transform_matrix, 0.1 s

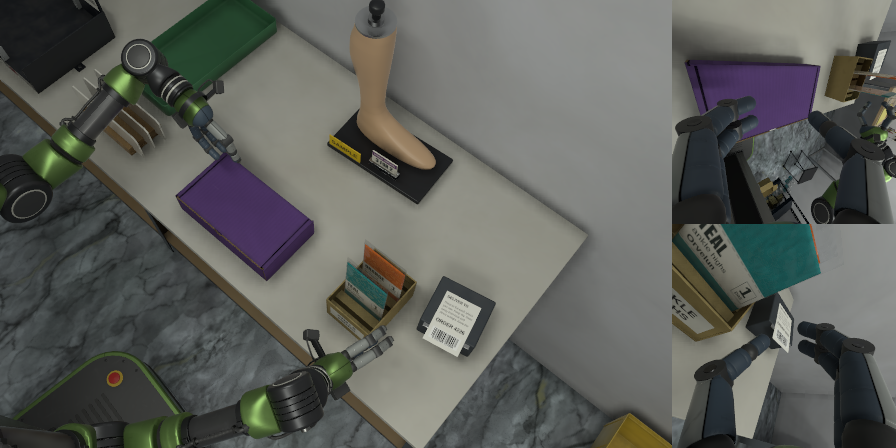R 641 -417 148, 95 -6 -30, 26 -32 91, 30, tips 0 -24 145, 12 23 146, -12 23 147. L 672 73 186, 10 -56 -82, 7 -82 57, 57, tips 0 36 146, 12 -39 146, -12 -36 147. Base. Camera 379 -602 1267, 29 33 -90, 74 -67 0
right matrix: 0.155 0.265 0.952 0.641 0.945 -0.320 -0.064 -0.417 0.288 0.910 -0.300 0.148; gripper: 0.030; thumb: 0.000 -0.024 0.145; index: 0.012 0.023 0.146; middle: -0.012 0.023 0.147
left matrix: 0.992 0.072 0.105 0.672 0.119 -0.818 -0.563 0.073 0.045 0.571 -0.820 0.186; gripper: 0.057; thumb: 0.000 0.036 0.146; index: 0.012 -0.039 0.146; middle: -0.012 -0.036 0.147
base: 0.000 0.000 0.000

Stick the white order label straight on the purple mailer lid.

right matrix: -0.086 0.394 0.915 0.680 0.994 -0.035 0.108 -0.467 0.075 0.919 -0.388 0.146; index: 0.012 0.024 0.146; middle: -0.012 0.024 0.146
left matrix: 0.992 0.072 0.105 0.673 0.118 -0.818 -0.563 0.073 0.045 0.571 -0.820 0.186; gripper: 0.048; thumb: 0.000 0.031 0.146; index: 0.012 -0.034 0.146; middle: -0.012 -0.031 0.147
